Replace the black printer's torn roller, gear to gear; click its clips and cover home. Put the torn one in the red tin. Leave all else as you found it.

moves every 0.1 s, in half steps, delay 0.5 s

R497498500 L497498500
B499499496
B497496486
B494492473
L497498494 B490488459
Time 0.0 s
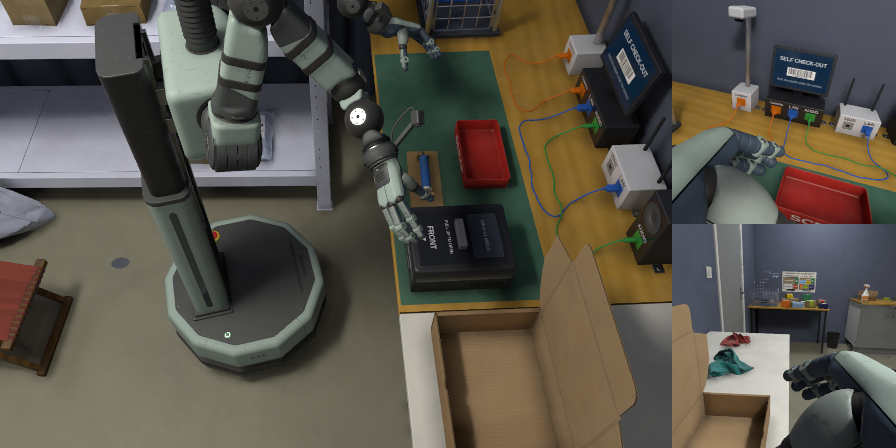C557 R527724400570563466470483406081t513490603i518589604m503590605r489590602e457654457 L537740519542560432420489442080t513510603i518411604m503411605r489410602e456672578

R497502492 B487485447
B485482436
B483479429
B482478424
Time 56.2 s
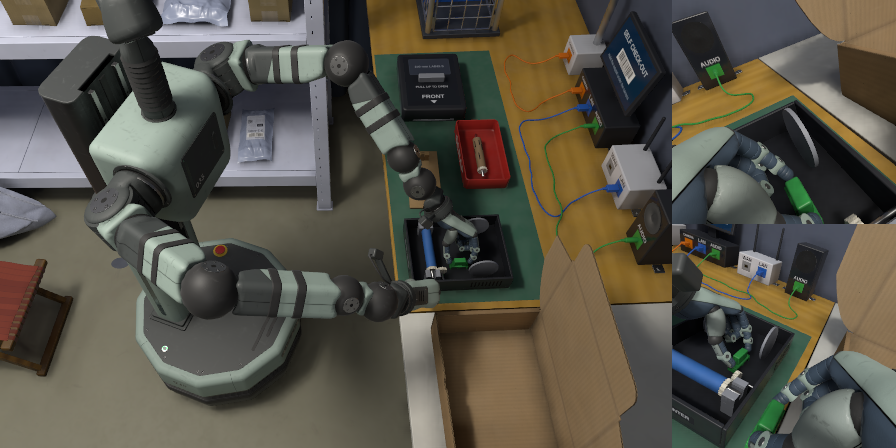C557 R530780395498585553600500504015t513520605i513558606m505538553r491536547e437717361 L557798421500585447400499498019t513483604i513439606m505464562r492466555e493717491

Lt500491498i501511497m500500498r500500498
Lt500489497i501511496m500500497
Lt500488497i501511497r500500498
Lt501488497i502511497m500500497r500500498
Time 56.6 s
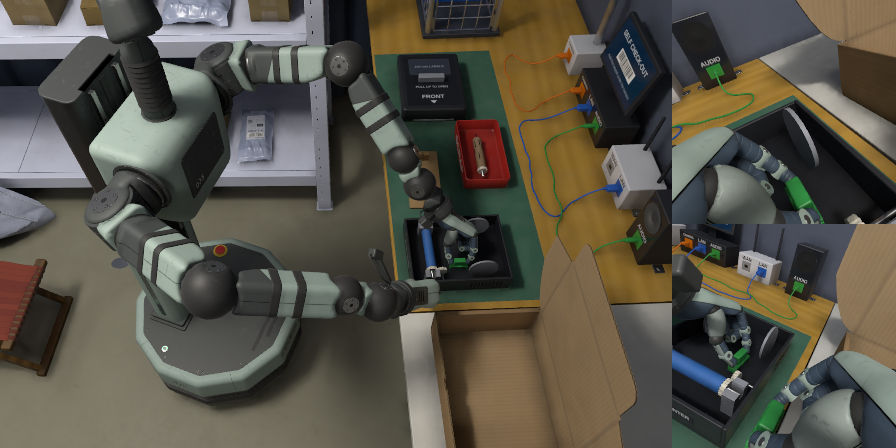C557 R530780395498585553600500504015t513520605i513558606m505538553r491536547e437717361 L557798421501585447400499498014t513481605i513443606m505464562r492466555e493717491

R499500504 L497496503t501487497i502511497r500500498
R511504520 L497478503i502512496m500500497r500500498
R527508538 L496456504r500500498
R541512558 L489438514m500500497r500500498
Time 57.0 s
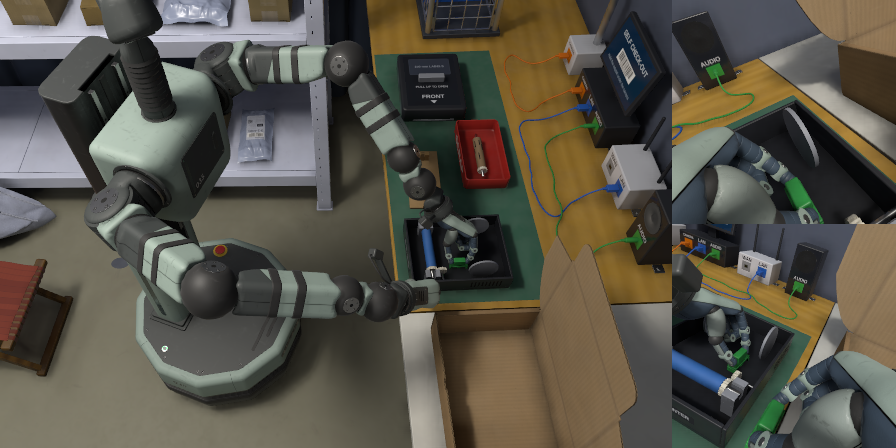C557 R530780395498585553600500504015t513520605i513558606m505538553r491536547e437717361 L557798421501585447400499498012t513480604i513446605m505464560r492466553e493717491

R547518566 L476434533t502487497i502513496r500500498
R540520556 L459452555e490450561
R526520539 L445480572m500499499r500499498
R511512520 L440496578
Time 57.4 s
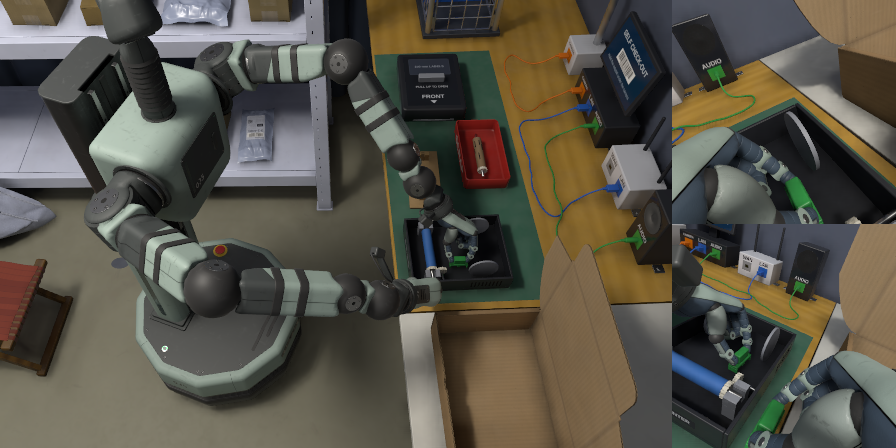C557 R531781397498585553600500504015t513520605i513558606m505538553r491536547e438717362 L557795421501585447400500498012t513479604i513446605m505464556r492466551e493716491

L442500572500498500500
L457504555
L472510534i501512496m500499499r499499499
L486508517
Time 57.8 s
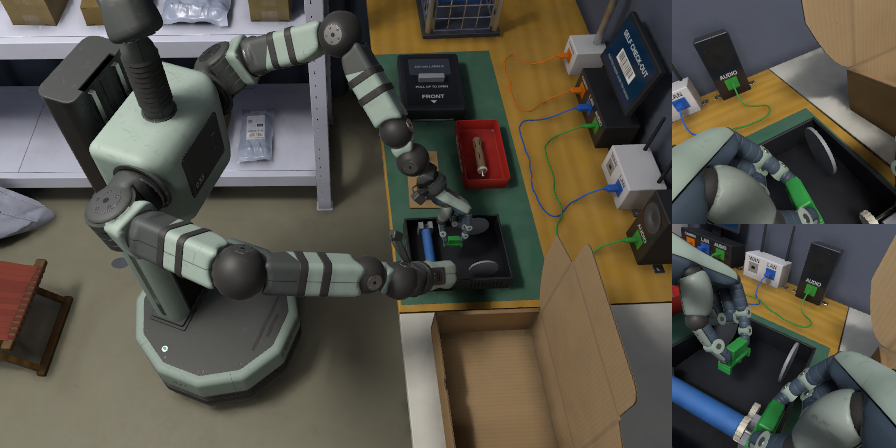C557 R540785409498585553600500504015t513520605i513558606m505538553r491536547e447722372 L551784429501585447400500498012t513480604i513446605m505464554r492466549e490705499

hold
hold
hold
hold
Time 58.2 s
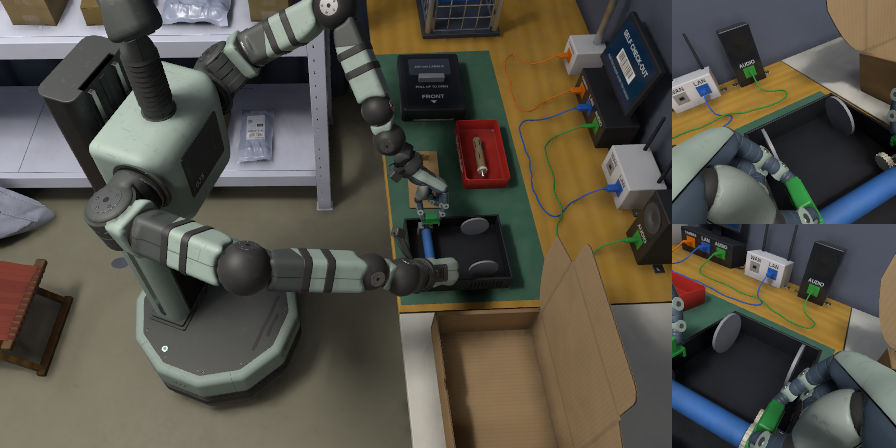C557 R541786411498585553600500504015t513520605i513558606m505538553r491536547e449724374 L541785443502585447400500497012t513480604i513446605m505463553r492465547e488699513

hold
R496504499501498499500 L497504497
R496510499501496499500 L496512496500502500500
R496516499500496500500 L496516499
R497518500 L497518500
R496516501 L499516501
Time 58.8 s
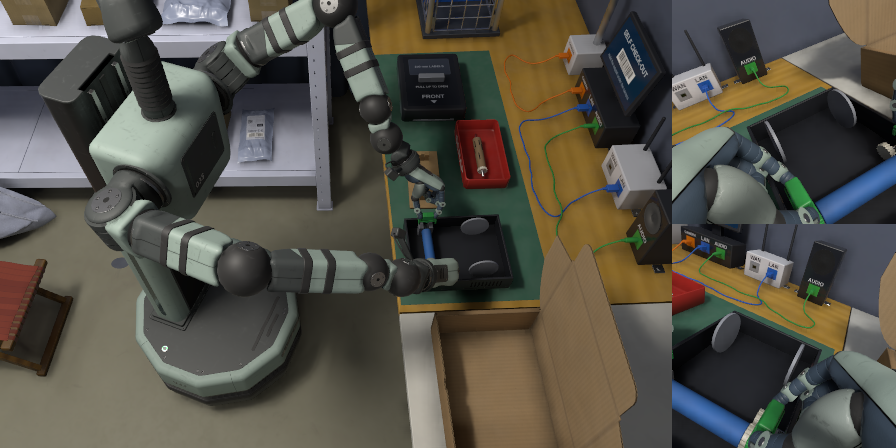C557 R541786411498585553600500504015t513520605i513558606m505538553r491536547e449724374 L540786444501585447400499497013t513480604i513446605m505462553r491464547e488699515

R497514500 L497514500
R497508500
hold
L499502501500500500500
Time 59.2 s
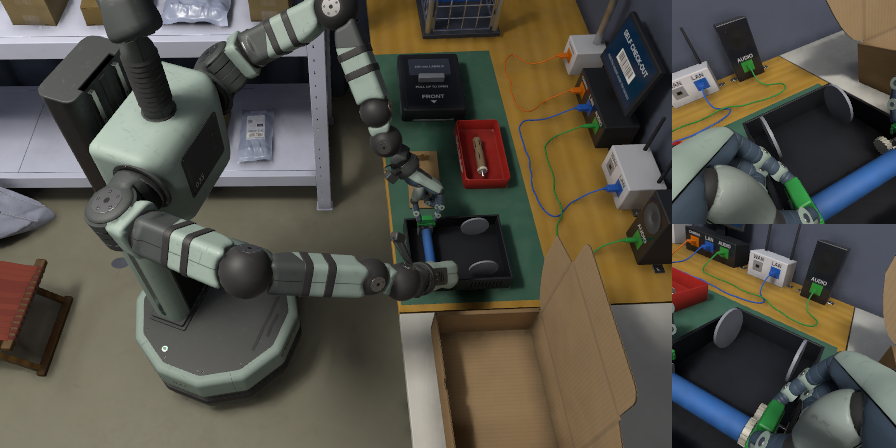C557 R541789410497585553600500506015t513520605i513558606m505538553r491536547e449725374 L540789443501585447400499498013t513480604i513446605m505462553r491464547e488701514

hold
Lt500486496i502513496
R497510500500498500500 L497508500500502500500t500485496
R497516500500496500500 L497514500500504500500
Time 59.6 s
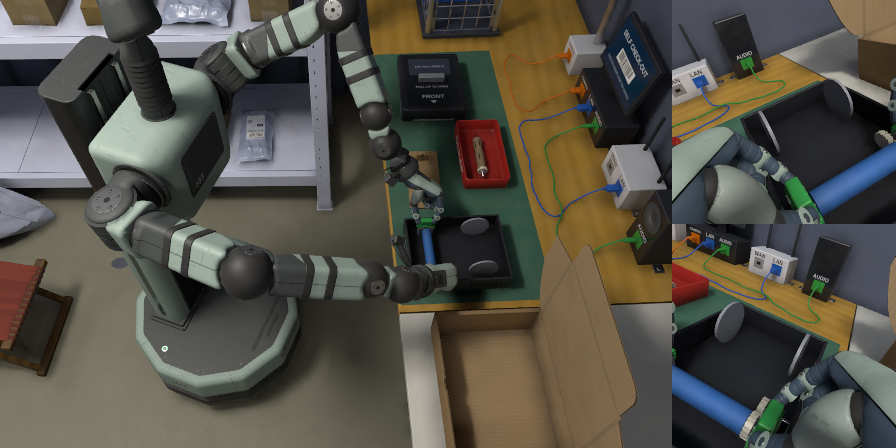C557 R541791410497585553600499506015t513520605i513557606m505538553r491536547e450727374 L540791443501585447400500498013t514479604i513446605m505462553r491464547e489702513

R497524500 L499522501
R499530501500496503500 L499528501501502501500
R497536503 L497534500503502503500
R497540503 L499536499
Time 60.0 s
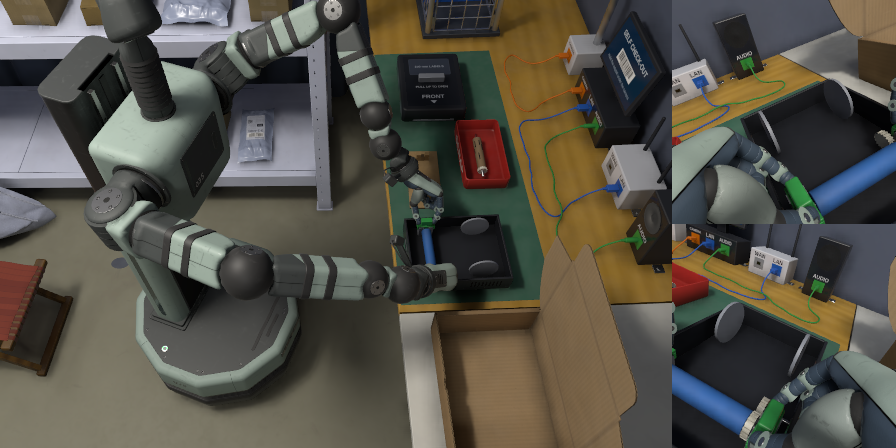C557 R541791410497585553600499506015t513520605i514557606m505538553r491536547e450727374 L540791443501584446400500498013t514479604i513446605m505462553r491464547e489702513

R497540503 L499538499
hold
R496530504 L497528497
R496518504499502507500 L496518499504500504500
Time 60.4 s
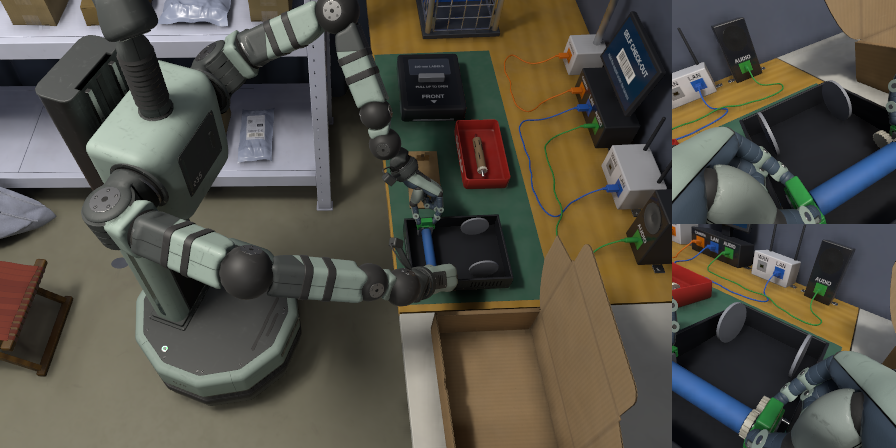C557 R541791410497584554600498509015t516520605i514557605m505538553r491536547e450729375 L540791444502584445400502500013t515480604i513446605m505462553r491464547e490704514

R496508504 L496508499504498504500
R494498503499502504500 L496500499
R496492501499502501500 L496494499500498503500
R496490501499502501500 L496492499
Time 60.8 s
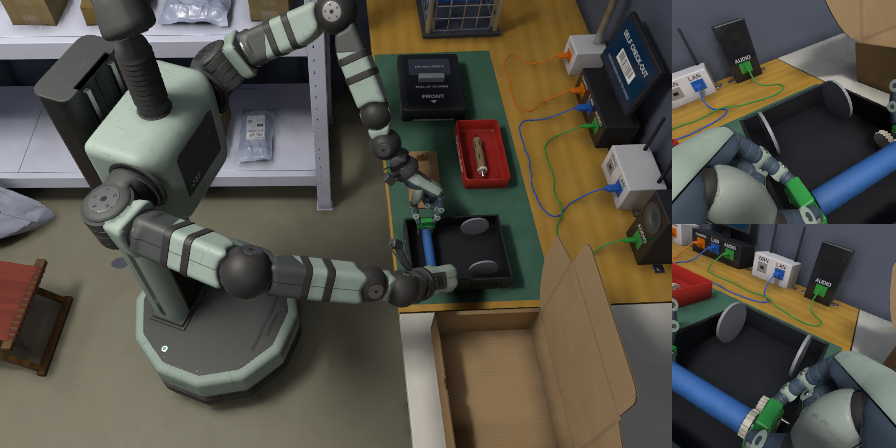C557 R541792410498584554600497509015t516519605i514557605m505538553r491536547e451731375 L540791444502584445400502500013t516480604i513447604m505462553r491464547e490704514

R496488501t499511497i500491497 L496490499500498500500
R497486500t500513497i501489497 L497490500t501485497i502514496
Rt500514497i501488497 L497490500
Rt501515496i502486496
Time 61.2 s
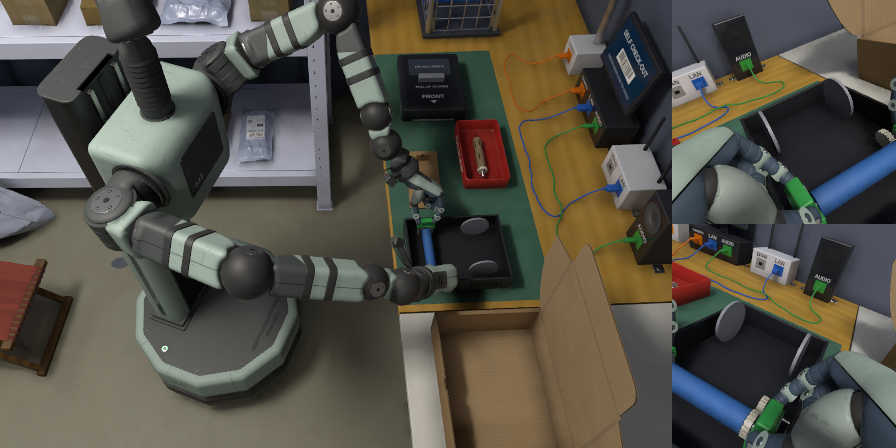C557 R541791410497585553600499507015t515519605i514557605m505538553r491536547e450728374 L540791444501585447400500499013t515480604i513447605m505462552r491464547e490703513

Rt502515496i502490497
Ri502490497
R496494499t501511497i501492498 Lt502489497i502511496
R497496500t500504499i500497499 L497496500t501496499i501504499
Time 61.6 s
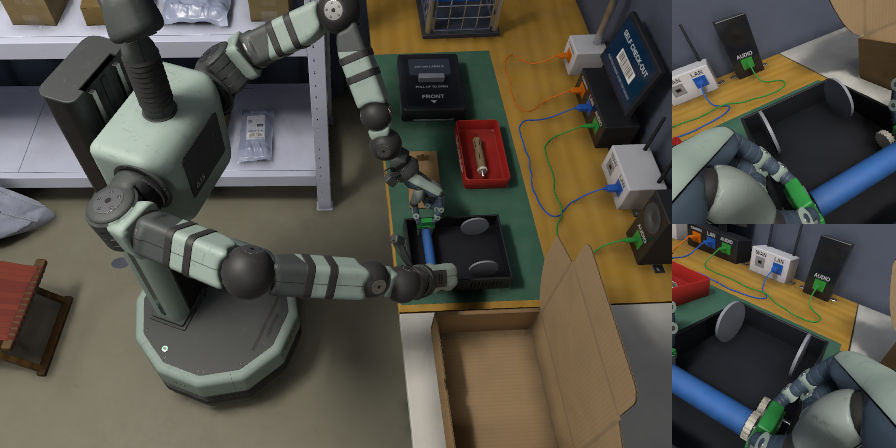C557 R541791410496585553600500507014t513520605i513556605m505538553r491536547e450727374 L540791443501585447400500497013t513480605i513447605m505462552r491464547e489702513

R497500500t500499500i499500500 L497498500t500501500i500499500
Ri500501500 L496500501
Rt500499500i500501500 Li500499500
Ri500501500 Lt500501500i500499500
Rt500497500i500503500 Lt500503500i500497500
Rt500494500i500507500m500499503r500499502 Lt500505500i500492500m500501502r500501502
Rt500492500i500510500m500500505r500498505 Lt500507500i500490500m500502506r500501504
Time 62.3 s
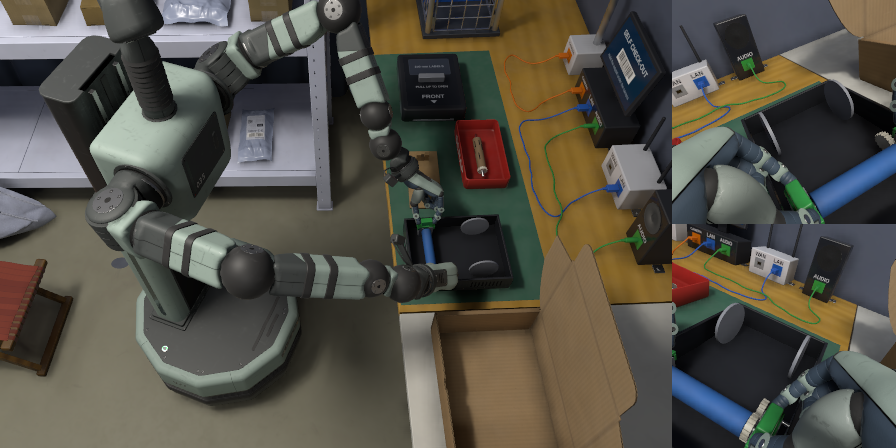C557 R541790410497585553600500506014t512519605i513555605m505537553r491536547e450726374 L540790443502585447400500497015t513481605i513446605m505462552r491464547e489702513

R497498500t500490500i500512500m500500505r500498505 L497498500t500509500i500489500m500502506r500501504
R497492500i500510500m500500505r500499505 L497490500t500509500i500490500m500501506r501501505
R497470500m500500504r500500504 L499470499t500506500m500500504r501501504
R497450500m500500503 L499452501t500502500m500499503r500501504
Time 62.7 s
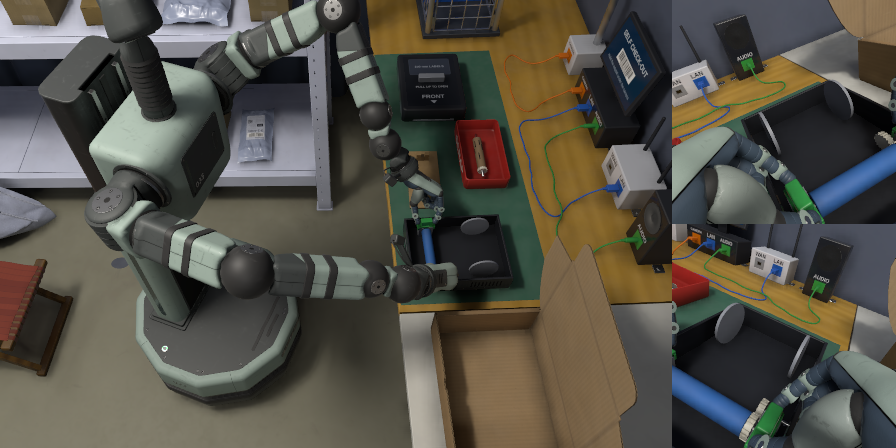C557 R541790410497585553600500506017t512518605i513557605m505537553r491536547e450727374 L540790443501585447400500498017t513483605i513443606m505462552r491464547e489702513

R496440501t501499500m500500502 L497442500
R496448501 L497450500
R497466500 L500468500m500500501
L500488500
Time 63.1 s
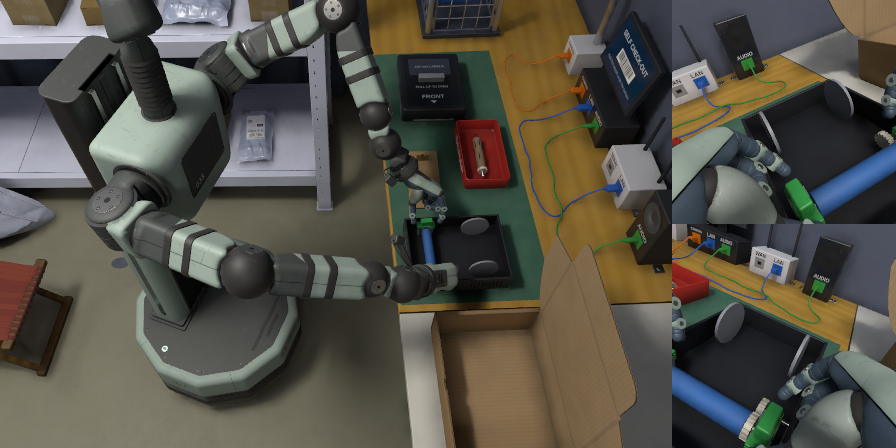C557 R541790410497585553600500507034t512507605i513571605m505537560r492534553e449725374 L540789443501585447400500498033t513493605i512429606m505464560r492466552e488700514

hold
hold
hold
hold
